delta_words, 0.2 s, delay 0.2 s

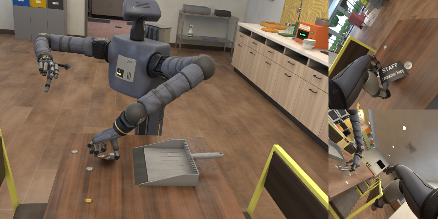R -428 464 1256, 15 61 -78, 45 -74 -49, 96, tips 15 -12 123, 24 105 124, 6 106 125, -10 40 66, -22 39 60. L -153 634 985, -2 99 -13, 98 -1 -19, 31, tips 15 -16 108, 16 -78 109, 6 -45 63, -10 -42 56, -22 -42 51. Camera 661, 4 39 92, 99 -11 0

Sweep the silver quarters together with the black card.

R right 0t500500500i499500500m500500500r500500500l500500500 L left 8 up 34 near 32 ccw 3 close 15t500493499i501506498m500500500r500501501l500500500
